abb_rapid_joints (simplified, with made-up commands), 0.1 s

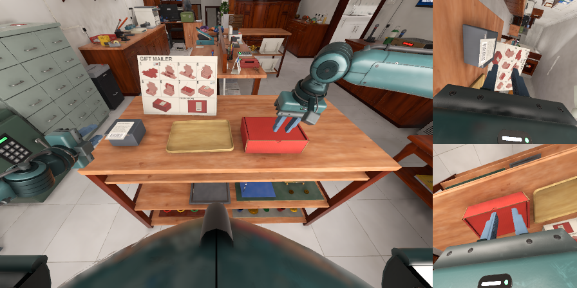R joints 110 53 -103 109 95 -78 57, 474 -212 183, 21 8 -97, 1 100 9, 31. L joints 101 97 -127 126 -25 -34 18, 481 413 157, 98 3 -21, 21 0 98, 30. Torso joints 370. Base. Head 0 46. Camera 110 1 479, 70 0 -71, 0 -100 0
T_ROB_R: MoveAbsJ [109.8,52.9,-103.4,109.4,94.7,-77.5,57.2], v10, fine, tool0;
T_ROB_R: g_MoveTo 30.5;
T_ROB_L: MoveAbsJ [101.0,97.1,-127.0,125.8,-25.5,-33.6,18.0], v10, fine, tool0;
T_ROB_L: g_MoveTo 29.7;
Set_torso [369.7];
Set_base [0.0,0.0,0.0];
Set_head [0.0,45.6];

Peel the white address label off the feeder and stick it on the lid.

T_ROB_R: MoveAbsJ [109.7,53.0,-103.4,109.3,94.7,-77.5,57.1], v80, fine, tool0;
T_ROB_L: MoveAbsJ [101.0,97.0,-127.0,125.8,-25.4,-33.7,17.9], v80, fine, tool0;
Set_base [-4.2,11.4,-0.1];
Set_head [0.0,45.5];
